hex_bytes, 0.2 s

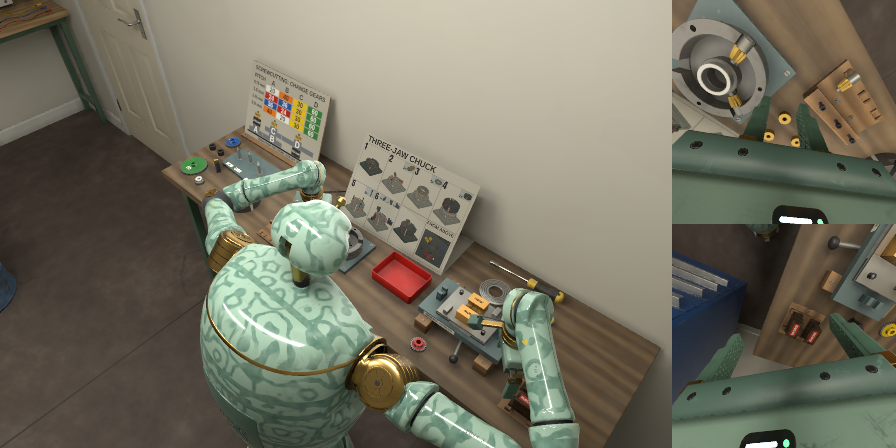R 330 997 548, 0 100 0, 13 0 99, 110. L -104 1123 1120, 1 100 0, -98 1 18, 34. Base. Camera 1212, -2 71 71, 100 3 0

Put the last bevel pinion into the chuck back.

8008008008008008000008DAA6785680B7FBBD5B0F800800800
